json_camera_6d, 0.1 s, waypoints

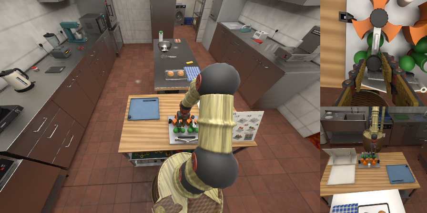R 177 157 937, 0 62 78, 99 -12 10, 33. Base. Camera 1792, 0 -63 -78
{"arm": {"position": [0.177, 0.157, 0.937], "rotation": [-0.159, -0.773, 0.615, 0.987, -0.122, 0.102], "gripper": 0.033}, "base": [0.000, 0.000, 0.000]}

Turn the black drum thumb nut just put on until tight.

{"arm": {"position": [0.177, 0.157, 0.937], "rotation": [-0.172, -0.771, 0.613, 0.985, -0.132, 0.110], "gripper": 0.037}, "base": [0.000, 0.000, 0.000]}
